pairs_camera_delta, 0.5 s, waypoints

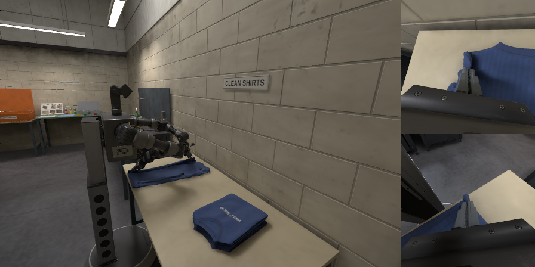R -580 310 1541, -77 56 29, -2 -48 88, 4. L -96 240 1783, 27 65 71, 44 57 -69, 3. Base. Camera 722, 2 -97 -24

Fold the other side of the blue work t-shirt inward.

R: position x=+8 y=+14 z=-13 rotation rx=+2.7 ry=-0.4 rz=+1.7 grip=+2 | L: position x=+16 y=+25 z=-24 rotation rx=+3.9 ry=-0.4 rz=+1.8 grip=-3 | base forward=+0 left=+0 turn_left=+0.0
